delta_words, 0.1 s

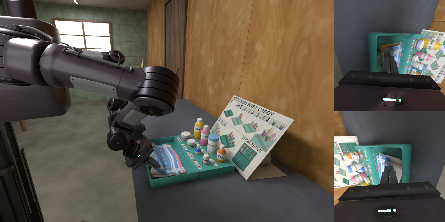R -36 441 591, 69 69 19, -67 72 -18, 2. L -89 441 782, 70 69 19, 66 -73 18, 2. Base. Camera 493, 0 32 95, 100 -1 0

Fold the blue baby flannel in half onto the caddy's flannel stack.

R left 3 near 1 tipaway 0 close 2 L left 3 tipaway 0 close 2 B500500500
